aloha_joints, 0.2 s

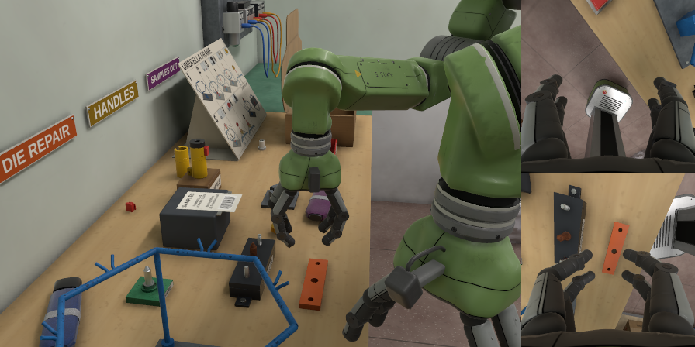R joints -20 -13 38 75 131 126 -16, 431 -85 103, 0 -7 -100, -99 16 -1, 43, tips 19 -30 147, 18 29 147, -18 29 147, -18 -29 146. L joints 18 -19 47 86 131 138 -133, 436 297 179, 9 -3 -100, 44 -89 7, 126, tips 18 74 147, 18 -74 147, -18 -74 147, -18 74 147. Torso joints 800. Base. Camera 647 602 522, -18 -90 -40, -98 21 -3
[0.311, -0.338, 0.812, 1.493, 2.283, 2.414, -2.317, 1.00, 0.018, 0.074, 0.147, 0.018, -0.074, 0.147, -0.018, -0.074, 0.147, -0.018, 0.074, 0.147, -0.354, -0.229, 0.668, 1.309, 2.293, 2.206, -0.281, 0.34, 0.019, -0.030, 0.147, 0.018, 0.029, 0.147, -0.018, 0.029, 0.147, -0.018, -0.029, 0.146, 0.800, 0.000, 0.000, 0.000]

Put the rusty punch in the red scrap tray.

[0.311, -0.339, 0.813, 1.494, 2.282, 2.414, -2.317, 1.00, 0.018, 0.074, 0.147, 0.018, -0.074, 0.147, -0.018, -0.074, 0.147, -0.018, 0.074, 0.147, -0.385, -0.208, 0.714, 1.226, 2.199, 2.187, -0.598, 0.34, 0.019, -0.030, 0.147, 0.018, 0.030, 0.147, -0.018, 0.029, 0.146, -0.018, -0.030, 0.146, 0.800, 0.000, 0.000, 0.000]
